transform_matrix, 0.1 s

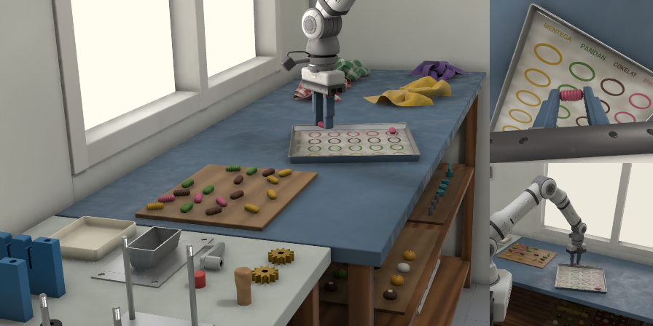R 444 -463 70, 0 0 -100, 46 -89 0, 32. Base. Camera 609 1238 490, 1 -96 -29, -100 0 -5
matrix: 0.890 0.457 -0.001 0.444 0.457 -0.890 0.003 -0.463 0.001 -0.003 -1.000 0.070; gripper: 0.032
base: 0.000 0.000 0.000

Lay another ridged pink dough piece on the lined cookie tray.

matrix: 0.955 0.298 0.001 0.400 0.298 -0.955 0.004 -0.505 0.002 -0.003 -1.000 0.070
